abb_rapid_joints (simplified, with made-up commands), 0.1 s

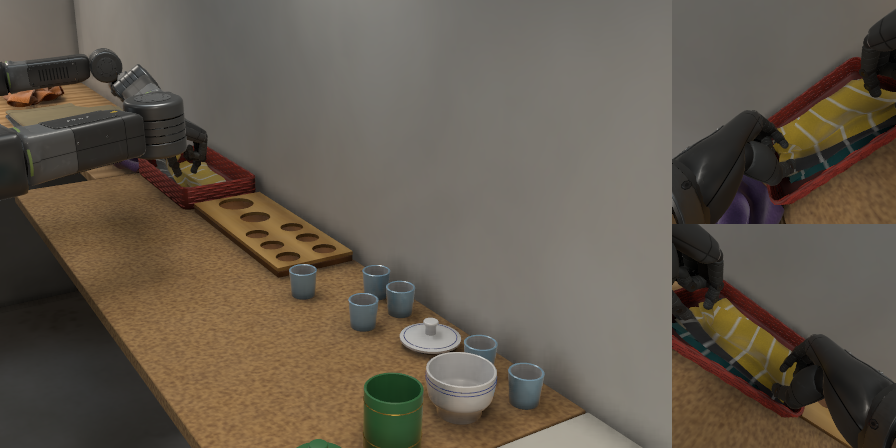R joints 102 6 -90 71 -125 77 -97, 654 44 70, 4 10 -99, 98 -20 2, 10, tips 15 29 125, 15 65 126, 7 44 70, -10 40 64, -22 40 56. L joints 99 35 -83 62 88 -55 6, 716 204 73, -1 -11 -99, -93 37 -3, 10, tips 15 -30 124, 15 -64 126, 7 -44 70, -10 -40 64, -21 -39 58. Torso joints 164. Base. Camera -382 -1384 602, 68 65 -35, 69 -72 0
T_ROB_R: MoveAbsJ [102.5,5.9,-90.5,71.2,-125.1,77.0,-96.9], v10, fine, tool0;
T_ROB_R: g_MoveTo 9.9;
T_ROB_R: Set_thumb [15.4,29.3,124.5];
T_ROB_R: Set_index [15.1,64.9,125.6];
T_ROB_R: Set_middle [6.6,43.6,69.9];
T_ROB_R: Set_ring [-9.9,40.2,64.4];
T_ROB_R: Set_little [-21.8,39.9,56.4];
T_ROB_L: MoveAbsJ [98.9,35.0,-83.2,61.9,87.8,-54.7,6.5], v10, fine, tool0;
T_ROB_L: g_MoveTo 9.6;
T_ROB_L: Set_thumb [15.1,-29.5,124.2];
T_ROB_L: Set_index [15.3,-64.5,125.5];
T_ROB_L: Set_middle [6.7,-43.7,70.0];
T_ROB_L: Set_ring [-9.9,-40.2,64.4];
T_ROB_L: Set_little [-21.2,-39.5,58.1];
Set_torso [164.2];
Set_base [0.0,0.0,0.0];

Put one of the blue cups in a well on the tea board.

T_ROB_R: MoveAbsJ [103.0,6.1,-89.9,71.7,-124.0,78.1,-97.2], v50, fine, tool0;
T_ROB_R: g_MoveTo 10.5;
T_ROB_R: Set_thumb [15.4,29.2,123.8];
T_ROB_R: Set_index [15.0,65.3,125.8];
T_ROB_R: Set_middle [6.6,43.6,71.3];
T_ROB_R: Set_ring [-9.9,40.2,66.4];
T_ROB_R: Set_little [-21.4,39.8,58.5];
T_ROB_L: MoveAbsJ [99.9,34.7,-83.1,61.4,88.2,-56.8,6.3], v50, fine, tool0;
T_ROB_L: g_MoveTo 11.2;
T_ROB_L: Set_thumb [15.2,-28.4,124.3];
T_ROB_L: Set_index [15.0,-65.7,125.6];
T_ROB_L: Set_middle [6.7,-43.8,72.1];
T_ROB_L: Set_ring [-9.9,-40.2,66.4];
T_ROB_L: Set_little [-21.3,-39.5,59.3];
Set_base [0.0,0.1,0.0];
